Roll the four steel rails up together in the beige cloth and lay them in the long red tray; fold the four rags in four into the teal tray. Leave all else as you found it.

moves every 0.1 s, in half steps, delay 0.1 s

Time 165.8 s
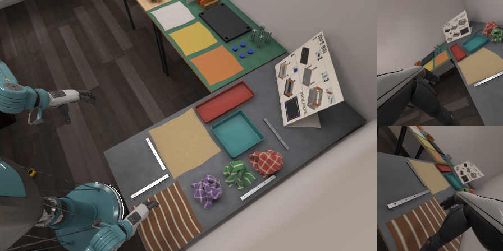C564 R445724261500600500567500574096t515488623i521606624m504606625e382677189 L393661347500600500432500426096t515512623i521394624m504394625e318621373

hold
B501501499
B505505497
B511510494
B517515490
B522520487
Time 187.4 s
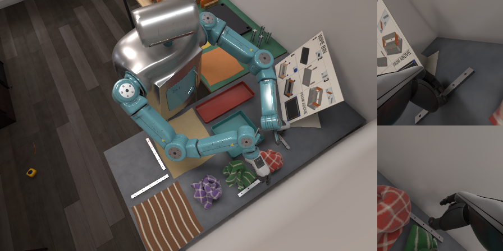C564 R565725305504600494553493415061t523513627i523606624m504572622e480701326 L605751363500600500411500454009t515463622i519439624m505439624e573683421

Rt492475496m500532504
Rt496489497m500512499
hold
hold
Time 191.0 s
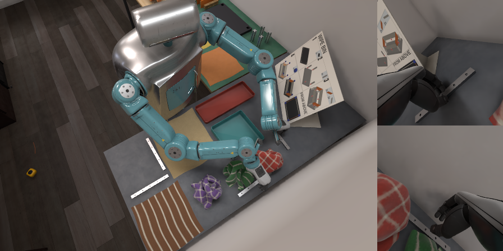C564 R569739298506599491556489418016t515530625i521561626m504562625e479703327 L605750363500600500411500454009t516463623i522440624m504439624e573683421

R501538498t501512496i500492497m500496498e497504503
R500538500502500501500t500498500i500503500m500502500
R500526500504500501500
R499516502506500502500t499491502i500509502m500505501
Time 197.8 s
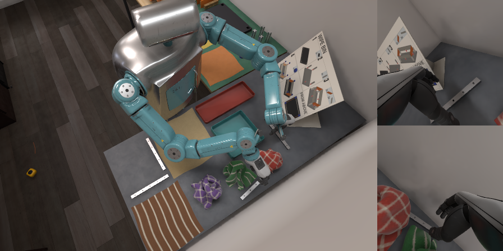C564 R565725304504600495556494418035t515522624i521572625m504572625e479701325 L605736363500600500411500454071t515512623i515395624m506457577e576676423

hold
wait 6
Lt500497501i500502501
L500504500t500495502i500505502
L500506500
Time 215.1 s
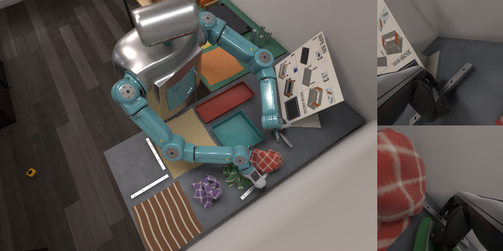C564 R569754297510599489565485425012t517528606i517566608m506543574e475708328 L606751364500600500411500454005t518469606i518443607m506455563e574683423

R499508497511500511500t501501500
R499508497513500512500t501500500
R500506496513500512500t500502500i500498499m500500499
R500506496511500511500t501504499i501496498m500500497
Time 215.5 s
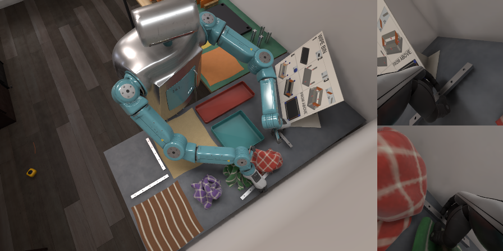C564 R569755298503600496566495425011t517529606i517565608m506543574e479705328 L606751364500600500411500454005t518469606i518443607m506455563e574684423

R499506497510502508500t501505498i501495498 Lt498498499
R496504499510502508500t500503499i500498499m500500497
Rt500503500i500498500m500500497
R497502501t500503500i500497500m500500497
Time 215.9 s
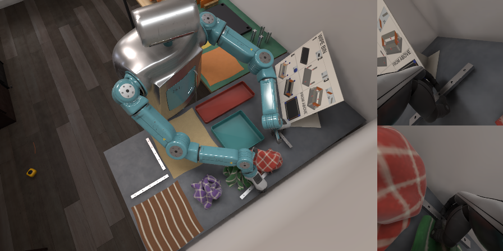C564 R568755298499600502566502425005t518533604i518561606m506543571e481703328 L606751364500600500411500454005t517469607i518443607m506455563e574684423

Rt500503500m500500497
Rt500503499m500500497
Rt500502500m500500497
Rt500501500i500498500m500500497
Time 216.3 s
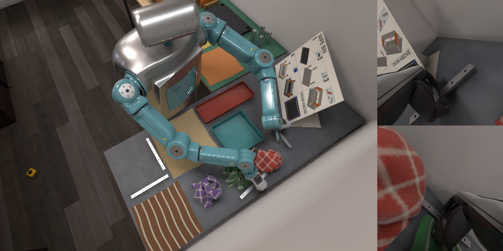C564 R568755298498600503566503425003t518534605i518561606m506543567e481703329 L606751364500600500411500454005t517469607i518443607m506455563e574683423

Rm500501499
Rt501504499i501496499m500501499
Ri501495499m500501499
hold
Rm500500499
Rt500505498m500500499
hold
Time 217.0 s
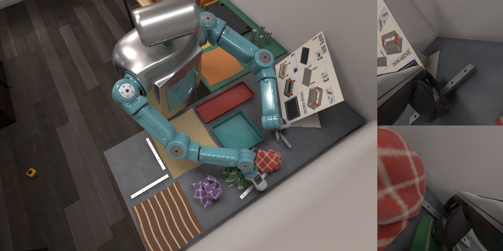C564 R568755298498600503566503425003t518534606i518560607m506545564e481703328 L606751364500600500411500454005t517469607i518443607m506455563e574683423

hold
R497500501
R497494501
R499490502
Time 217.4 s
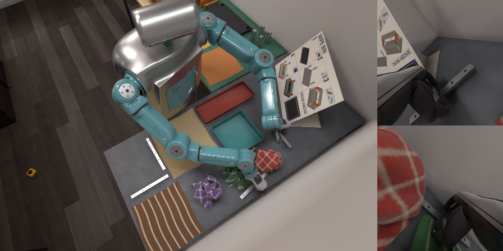C564 R568755298498600503566504425003t518534605i518561608m506545563e481703328 L606751364500600500411500454005t517469607i518443607m506455563e574684423

R502486501
R502484501i501494497
R500486500
R500484500
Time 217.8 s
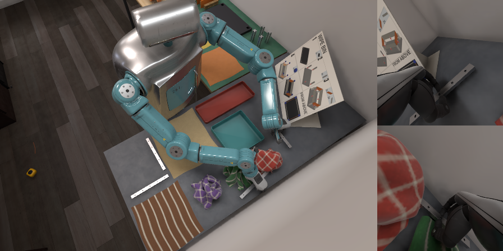C564 R568753298497600503566504425003t518534606i518560608m506545563e480702328 L606751364500600500411500454005t517469607i518443607m506455563e574683423

R500486500
R500490500
R500496500
hold
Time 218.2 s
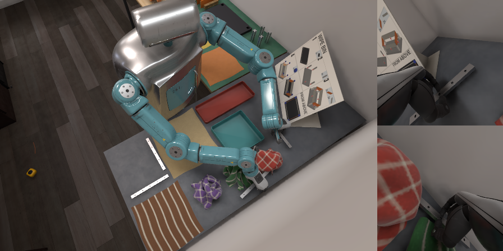C564 R568751298498600503566504425003t518534606i518560608m506545563e480702327 L606751364500600500411500454005t517469607i518443607m506455563e574683423

hold
hold
R493494497 L497488501
R484488491 L496476505
R480486490 L495470507
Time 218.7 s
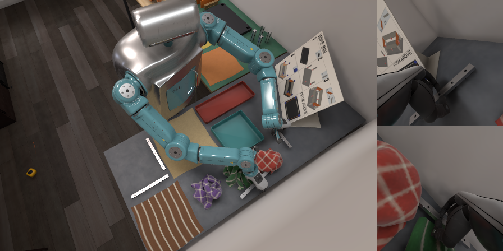C564 R566750297498600503566504425003t518534606i518560608m506545563e479703326 L606749365500600500411500454005t517469607i518443607m506455563e575683424

R480486490 L493472506
R480484490 L490474509500504500500
R480482490498502499500 L487474512502506501500e513482516
R479482487 L482474512502506501500e512482518
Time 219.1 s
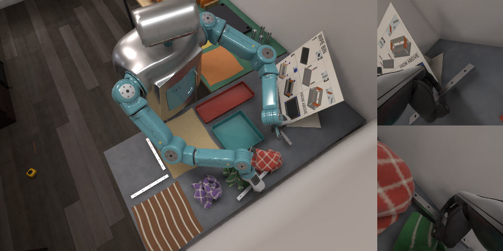C564 R563747295498600503565503424003t518534606i518560608m506545563e476704324 L604744366500600499410500456005t517469607i518443607m506455563e576681426

R479480487497504497500 L480474513500508500500e511486520
R479478487 L477476514500510500500e512488524
R481476493498502499500 L477476514500510500500e513488522
R483472493e486496481 L474478511500514500500e511488522
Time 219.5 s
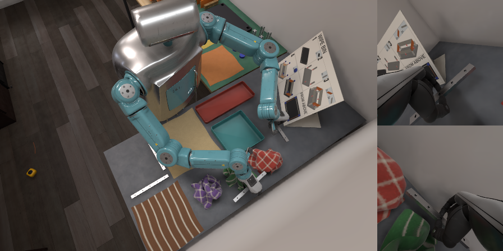C564 R558743293500600501564501423003t518534606i518560608m506545563e471705321 L600739369500600500408500462005t517469607i518443607m506455563e579677431

R486466497 L474480507500520500500
R490458498499498497500 L472482506502524501500t500497498i501506497
R491458501 L470482505502524501500
R491458501500498500500 L472482506500524500500
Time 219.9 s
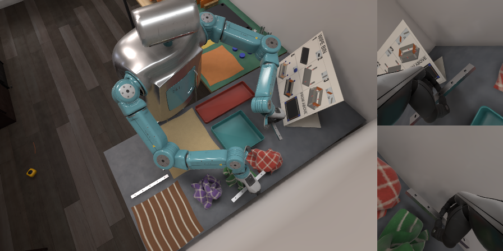C564 R556734292501600500564499423003t518534606i518560608m506545563e468704318 L593734371501600500402501478005t517469607i518443608m506455563e582675436

R491458501 L471484503499526502500
R491462505502496501500 L471486503499526502500
R488470508 L474486500500526500500
R485480511500496500500 L477490499500526500500
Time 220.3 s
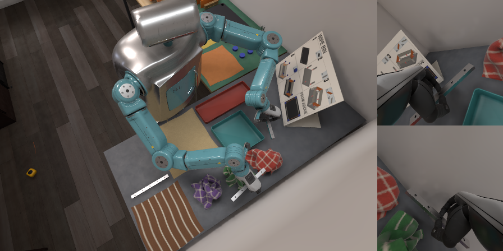C564 R553726293500600500566500425003t518534606i518560608m506545563e468702316 L587731371500600500400500497005t517469607i518443608m506455563e583673440

R483488515 L477492497500526500500
R482494519499496502500 L478494496502526501500e503488508
R482496519 L478494496502526501500e503488508
R482496519500496500500 L478496496499526502500e503492510
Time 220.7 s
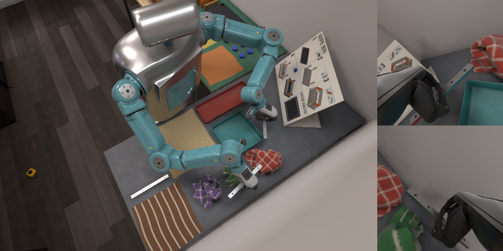C564 R550725296500600500568500427003t518534606i518560608m506545563e465704315 L582730371500600500401500517005t517469607i518443608m506455563e584671442

R482496519 L478496496499526502500
R482494519500496500500 L480494496500526500500
R481494520500496500500 L480494496500524500500
R481496520502496501500 L478494496500524500500
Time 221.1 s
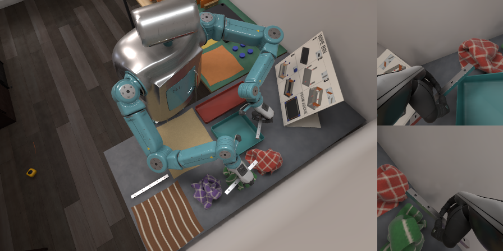C564 R546724301500600500570500428003t518534606i518560608m506545563e461706315 L578729370500600500406500535005t517469607i518443608m506455563e585670445

R482496519502496501500 L478494496500526500500
R482496519500496500500 L478496496500526500500
R484496519500496500500 L482496497500524500500
R490496513 L488496497500516500500
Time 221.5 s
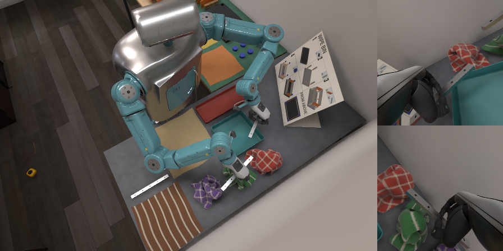C564 R542724305500600500572500431003t518534606i518560608m506545563e459707315 L573729369500600500415500552005t517469607i518443608m506455563e585670447

hold
hold
hold
hold
B493499495
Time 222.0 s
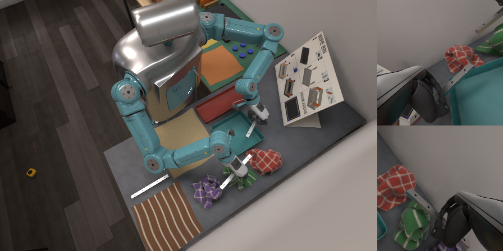C564 R542723305500600500572500431003t518534606i518560608m506545563e459708315 L573728369500600500416500555005t517469607i518443608m506455563e585670447

B481497486
B468495476
B457493467
B448492461
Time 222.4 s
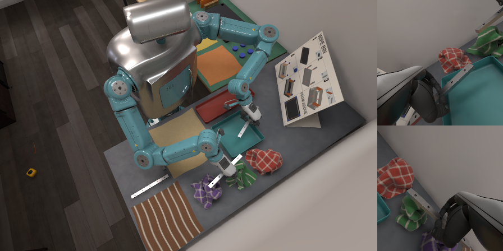C564 R522723307500600500567500426003t518534606i518560608m506545563e440707322 L557729368500600500420500560005t517469607i518443608m506455563e575670445

B443491457
R498498501 B441491456
B442492457
B447493460
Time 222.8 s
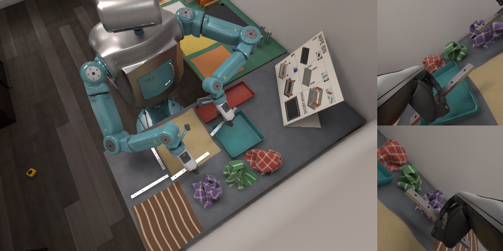C564 R483723313500600500556500417003t518534606i518560608m506545563e403708340 L526728369500600500429500570005t517469607i518443608m506455563e555670444

B454493465
B464494472
B476496481
B489499491
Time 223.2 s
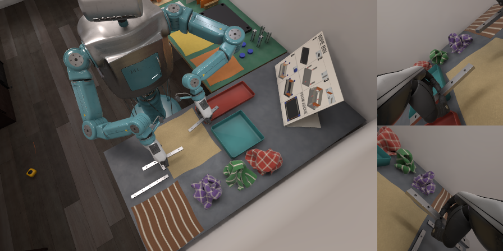C564 R458723321501600500549500413003t518534606i518560608m506545563e381708354 L506728373501600500436500577005t517469607i518443608m506455563e541670444

hold
hold
hold
hold
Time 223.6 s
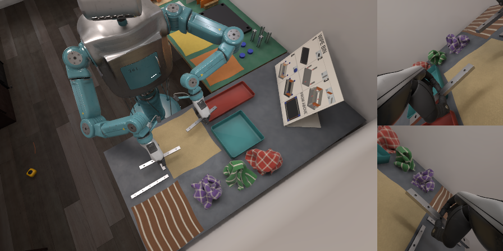C564 R458724321500600500548500413003t518534606i518560608m506545563e381708355 L506729373500600500436500577005t517469607i518443608m506455563e541670444

hold
hold
E504498
E524487
E554471
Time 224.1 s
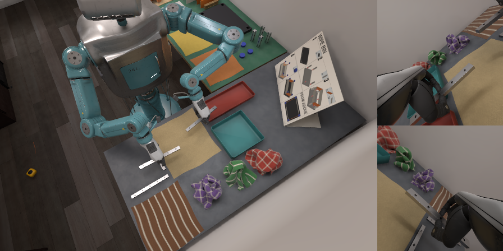C564 R458724321500600500548500413003t518534606i518560608m506545563e381708355 L506728373500600500436500577005t517469607i518443608m506455563e541670444

E582457
E592451
E579458
E550473
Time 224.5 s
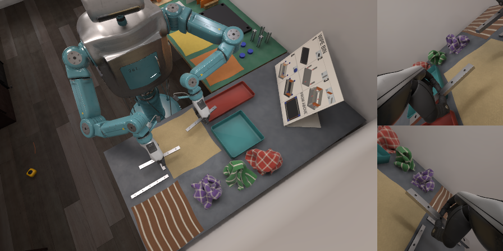C564 R458724321500600500548500413003t518534606i518560608m506545563e381708355 L506728373500600500436500577005t517469607i518443608m506455563e541670444

hold
hold
hold
hold
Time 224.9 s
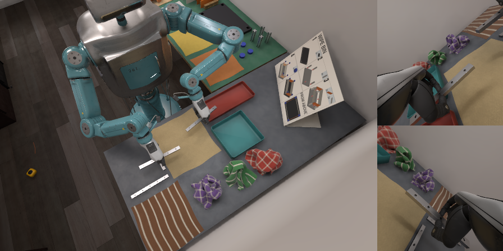C564 R458724321500600500548500413003t518534606i518560608m506545563e381708355 L506728373500600500436500577005t517469607i518443608m506455563e541670444

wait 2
L487506471500506500500
L474512439500512500500
L469516424500516500500
L471514425500516500500
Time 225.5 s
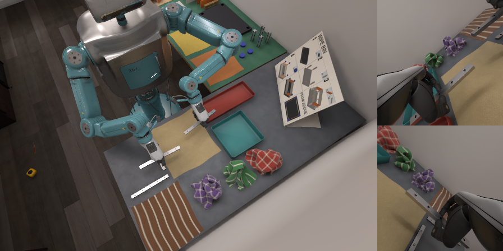C564 R458724321500600500548500413003t518534606i518560608m506545563e381708355 L503730364500600501440500580005t517469607i518443608m506455563e537672436

L472516431499514502500e464506452
L472520435497512501500e465508455
L474528444497510501500e465514462
L479536454
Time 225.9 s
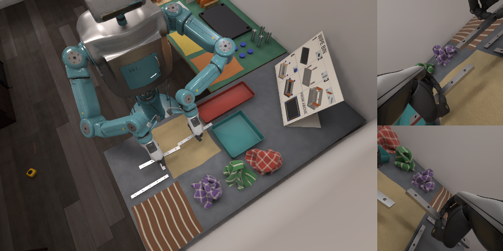C564 R458724321500600500548500413003t518534606i518560608m506545563e381708355 L496735350500600500449500586005t517469607i518443608m506455563e529674427

L483538463
L482542468
L485542474
L490538482
